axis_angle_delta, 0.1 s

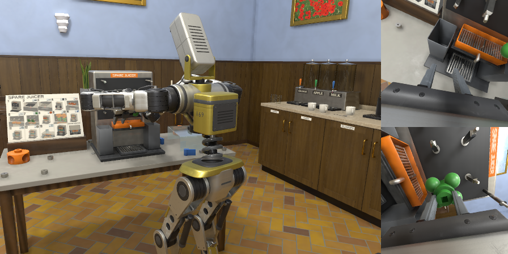R 595 -17 286, 98 -21 1, -1 0 100, 37. L 561 149 236, 64 0 -77, 0 -100 0, 40. Base. Camera -953 861 565, 76 -62 -21, -63 -78 2

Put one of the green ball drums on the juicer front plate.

right position: 0.9 -0.1 0.0; rotation: -0.02 -0.96 0.26 0.2; gripper: 2.7
left position: 0.0 0.0 0.0
base: 0.0 0.0 0.0
